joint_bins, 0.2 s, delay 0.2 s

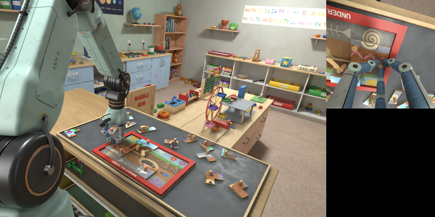R joints 64 29 113 15 35 -58, 182 -411 41, 1 0 -100, 95 -30 1, 9, tips 0 -12 146, 10 6 146, -12 7 145. Torso joints 258. Base. Camera -388 97 511, 53 -76 -39, -80 -60 8

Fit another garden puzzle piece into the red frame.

129 123 127 126 134 130 62 128 125 128 131 130 128 126 129 128 128 128 128 128
